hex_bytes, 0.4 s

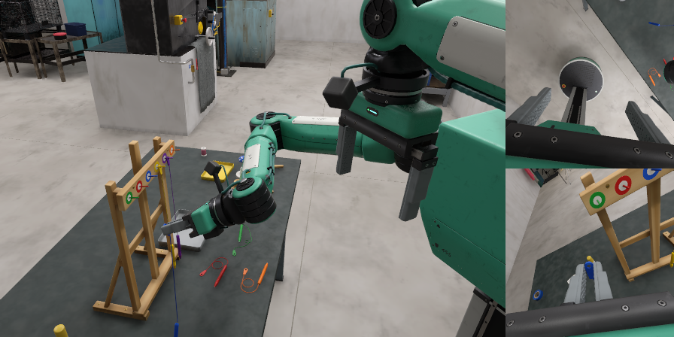R -177 519 647, -88 46 15, 30 28 91, 12. L 159 261 415, 0 100 0, -45 0 89, 110. Camera 914, 0 50 87, 100 -1 0

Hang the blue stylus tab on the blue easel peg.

AF7BB4843844A9D4E2FF88007FF8008008007FF000
